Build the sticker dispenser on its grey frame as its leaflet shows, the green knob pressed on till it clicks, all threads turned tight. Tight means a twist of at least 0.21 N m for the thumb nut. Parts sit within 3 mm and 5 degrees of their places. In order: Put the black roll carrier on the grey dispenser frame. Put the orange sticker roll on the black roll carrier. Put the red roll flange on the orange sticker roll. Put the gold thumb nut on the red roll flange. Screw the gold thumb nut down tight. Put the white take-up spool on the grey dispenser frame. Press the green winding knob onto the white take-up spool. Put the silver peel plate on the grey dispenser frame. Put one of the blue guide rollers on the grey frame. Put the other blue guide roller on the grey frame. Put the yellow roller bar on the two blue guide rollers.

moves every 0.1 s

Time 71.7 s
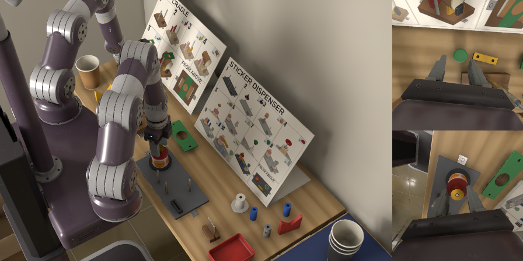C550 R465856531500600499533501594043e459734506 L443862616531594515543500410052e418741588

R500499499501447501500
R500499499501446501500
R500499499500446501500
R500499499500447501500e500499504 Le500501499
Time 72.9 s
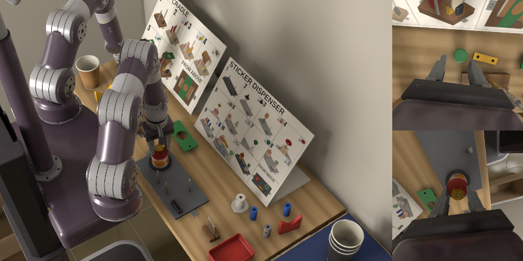C550 R465856531500600499414500449043e459734507 L443862616531594515543500410052e418742588

R500499499501447501500
R499499499501446501500
R499499498500447500500
R500499498500447500500
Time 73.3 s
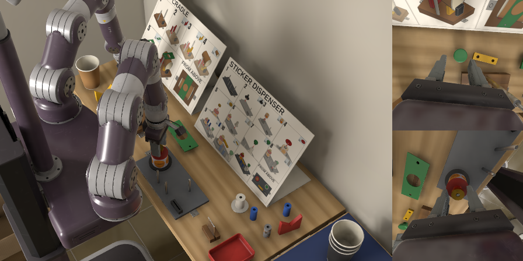C550 R465856531500600500477500403043e459734506 L443862616531594515543500410052e418742588

R500500499500446501500
R500500499501446501500
R500499499501447501500
R500499499500447501500
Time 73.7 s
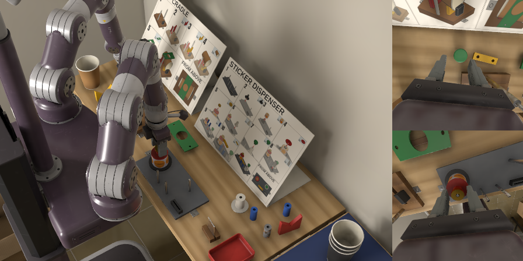C550 R465856531500600500546500411043e459734506 L443862616531594515543500410052e418742588

R500499499500450501500
R499499499500469501500
R499499499501489500500
hold
